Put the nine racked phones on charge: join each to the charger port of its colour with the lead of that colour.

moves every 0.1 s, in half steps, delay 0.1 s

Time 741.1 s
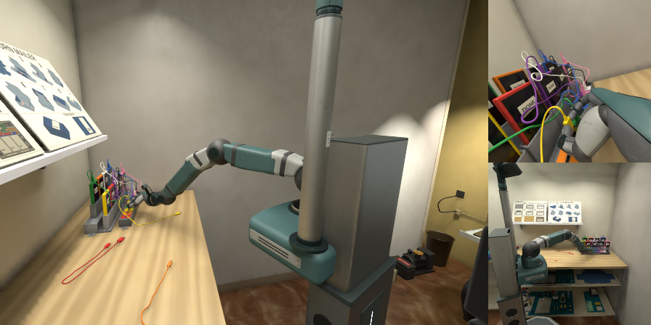C512 R366611518412544482479497598004t518533606i519560607m507545562e480537467

hold
hold
hold
hold
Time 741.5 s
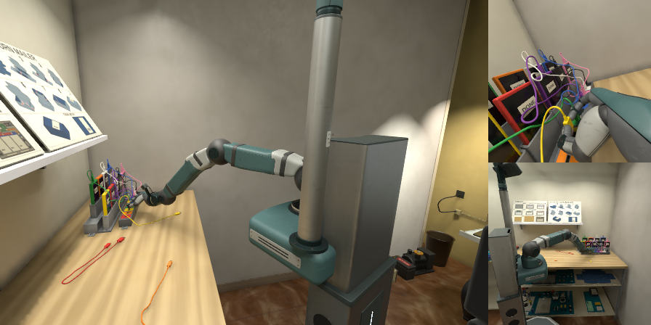C512 R366611518412544482479497598004t518533606i519560607m507545562e480537467

hold
hold
hold
hold
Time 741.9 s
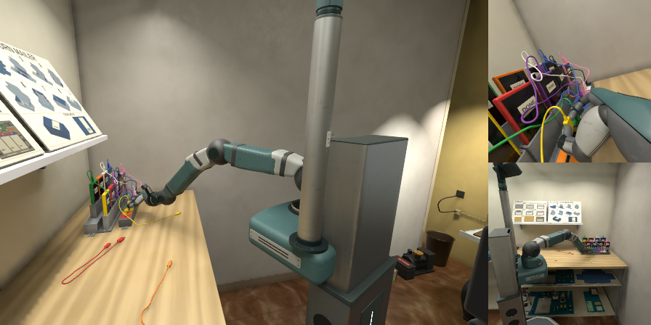C512 R366611518412544482479497598004t518533606i519560607m507545562e480537467

hold
hold
hold
hold
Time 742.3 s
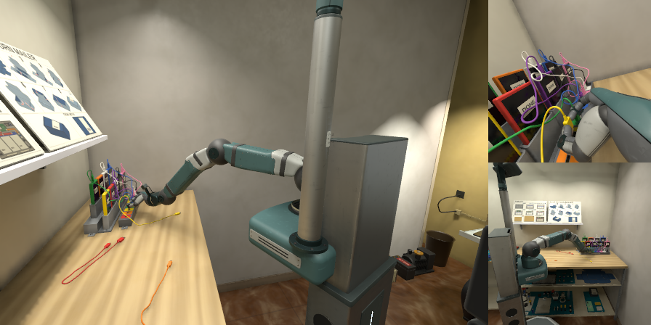C512 R366611518412544482479497598004t518533606i519560607m507545562e480537467

hold
hold
hold
hold
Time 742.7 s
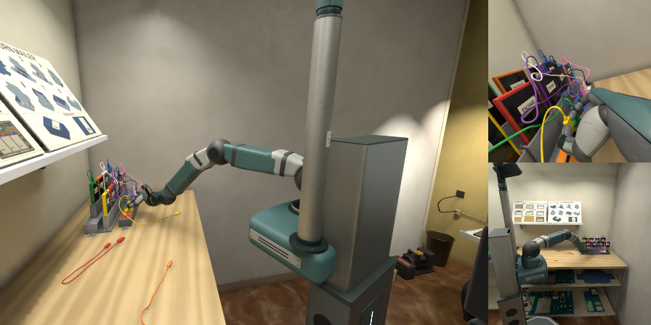C512 R366611518412544482479497598004t518533606i519560607m507545562e480537467

hold
hold
hold
hold
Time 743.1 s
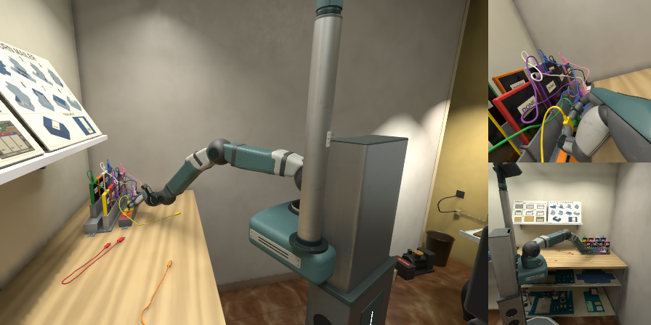C512 R366611518412544482479497598004t518533606i519560607m507545562e480537467

hold
hold
hold
hold
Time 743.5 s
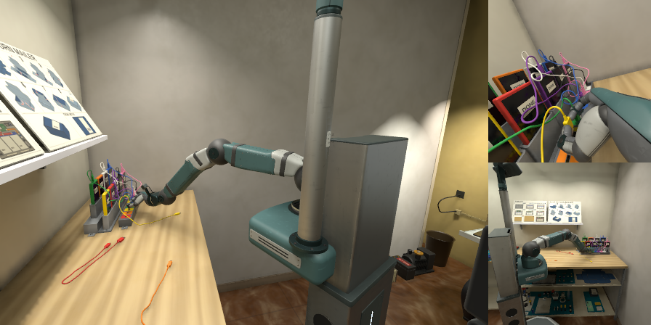C512 R366611518412544482479497598004t518533606i519560607m507545562e480537467

hold
R502502501t501507497i501493497
R502504501i501492496
R502504501t501508496
R500502500
R500504500
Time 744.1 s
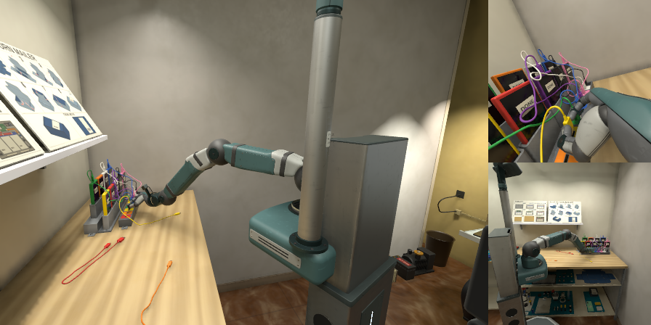C512 R366612518412544482479497598004t518533607i519560607m507545562e480537467

R500506500
R500508500
R500508500
R500508500
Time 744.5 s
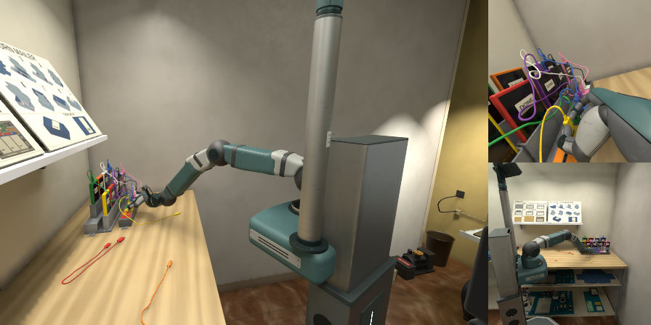C512 R366613518412544483479497598004t518533607i519560607m507545562e480538467

R500508500
R498510499t500511495i501490494
R498510499t501512494i502488493
R499510498500500500500t501514493i503487492
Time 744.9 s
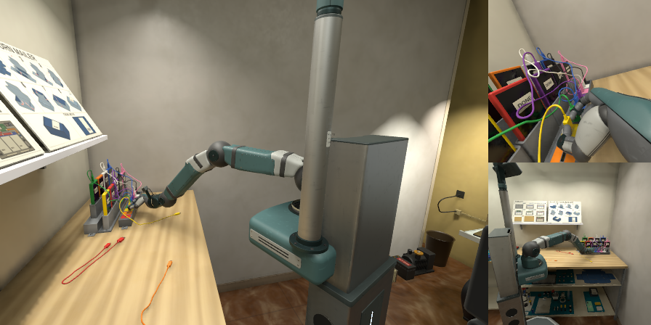C512 R366614518412543483479496598004t519533606i518560607m507545562e480539467

R501508498t501516492i503486492
R500508500t500517491i502484491
R497504503
R496506501
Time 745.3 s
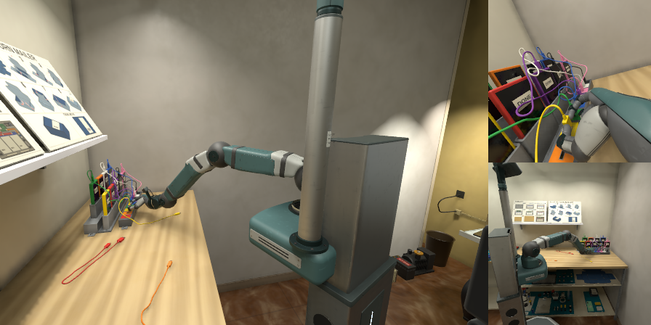C512 R367614518411543483479496598004t519533606i520559607m507545562e480540467

R495506497
R497508497
hold
R499508498
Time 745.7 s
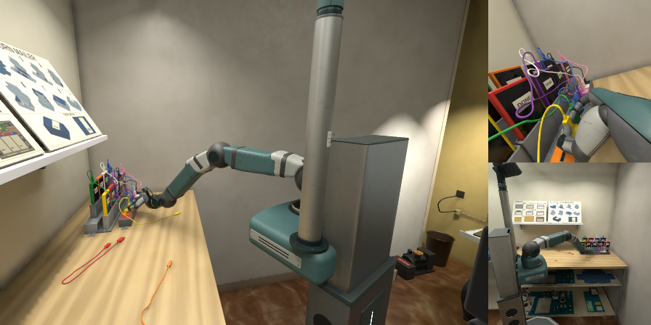C512 R366614518411543483479496598004t519533607i519559607m507545562e480540467

hold
hold
R498510499t501520488i503482488
R497512497t501521487i503481487
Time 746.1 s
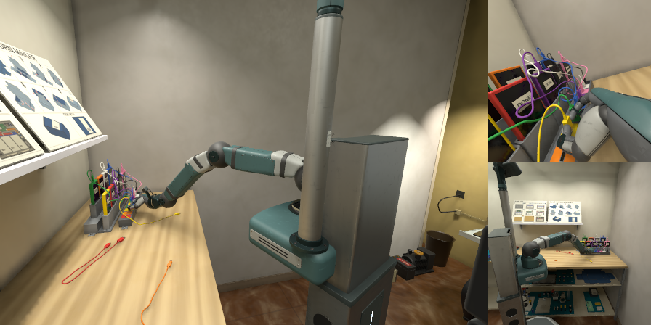C512 R366614518411543483479496598004t519533607i519560607m507545562e480540467

R497516497
R497518497501500498500
R497520497
R498522499
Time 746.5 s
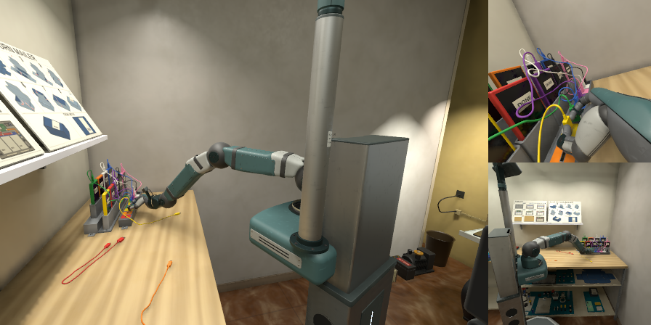C512 R366614518411543483479495598004t519533607i519560607m507545562e480540467

R498522499499500498500
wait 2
R498520499
hold
R495520497
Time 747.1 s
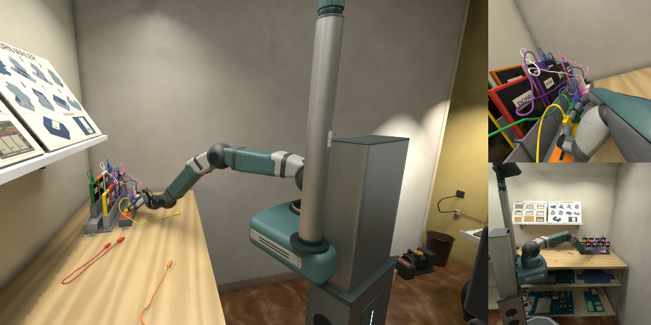C512 R366615518411543483479494598004t519533606i519560607m507545562e480541467

hold
R497520497
hold
hold
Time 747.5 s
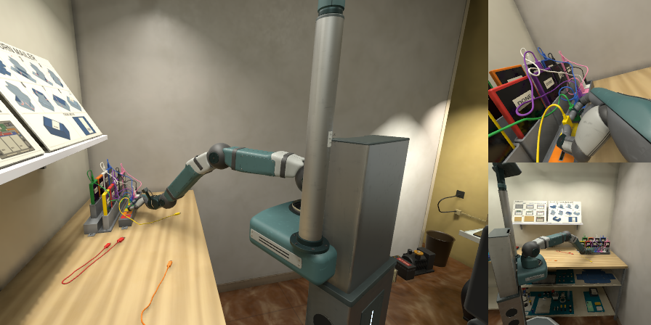C512 R366615518411543483479494598004t519533606i519560607m507545562e480541467

hold
R498522499t501522487i504480486
R498526499t501523486
R498528499t502523486
R497526497499500498500i504480487
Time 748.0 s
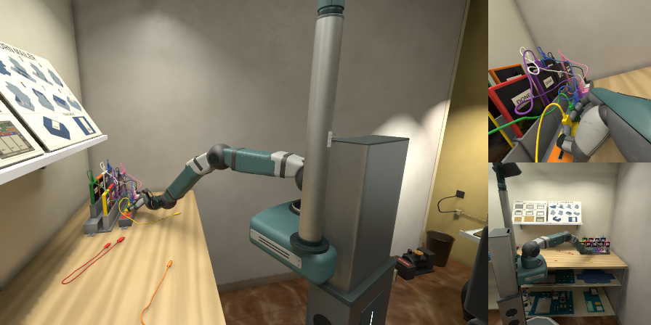C512 R366616518412543483479494598004t520533607i518560607m507545562e480541468

R497524497t501523485
R495528497499498496500
R495528497
R495530497499498496500
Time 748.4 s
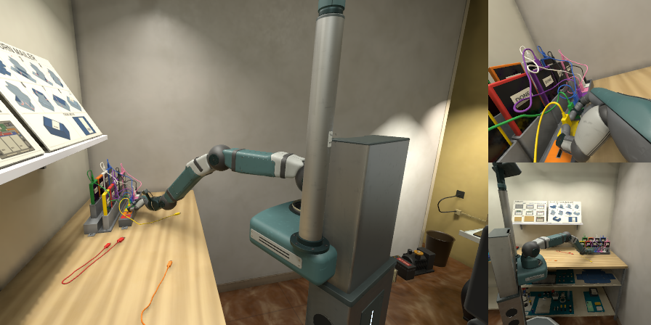C512 R366616518412544483478493597004t521533607i519559607m507545562e480543468

hold
hold
hold
R495518497497500497500
R498508499
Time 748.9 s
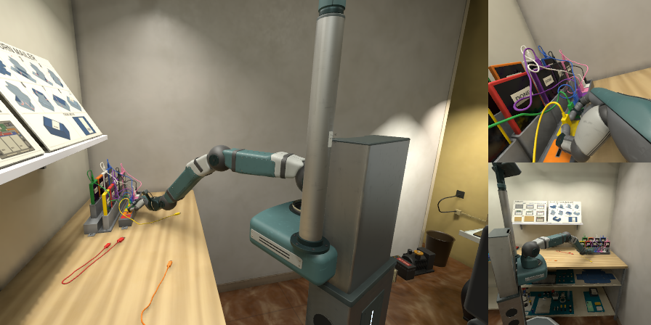C512 R366617518412544483478492597004t521533607i519559608m506545562e480543468

R499500498
R500494500t500518489i503484490
R500492500t500506497i501494497
Rt501499500i501501500
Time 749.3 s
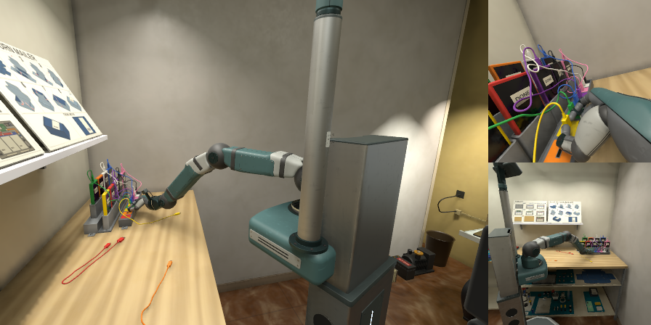C512 R366616518413546483478494597004t520533607i518559608m507545562e480541468

Rt501496501i500503500
Rt501495500i500505499
hold
Rt500499499m500500501
